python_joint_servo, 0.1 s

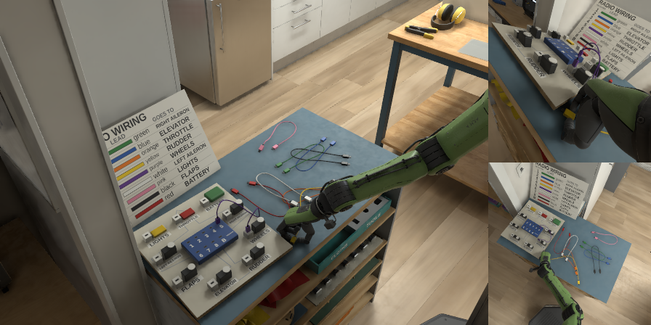R joints 6 25 76 -52 55, 506 -412 876, 11 7 -99, 67 -74 2, 7, tips 17 31 106, 18 63 107, 7 43 74, -10 40 66. Torso joints 886. Base. Camera 975 317 1941, -30 -69 -66, -90 44 -4
arm.servo_j([0.097, 0.445, 1.326, -0.902, 0.958])
arm.gripper.move(0.007)
arm.move_thumb(0.017, 0.031, 0.106)
arm.move_index(0.018, 0.063, 0.107)
arm.move_middle(0.007, 0.043, 0.074)
arm.move_ring(-0.010, 0.040, 0.066)
torso.move(0.886)
base.move(0.000, 0.000, 0.000)

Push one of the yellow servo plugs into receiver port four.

arm.servo_j([0.097, 0.444, 1.323, -0.900, 0.958])
arm.gripper.move(0.001)
arm.move_thumb(0.017, 0.035, 0.106)
arm.move_index(0.018, 0.059, 0.107)
arm.move_middle(0.006, 0.043, 0.074)
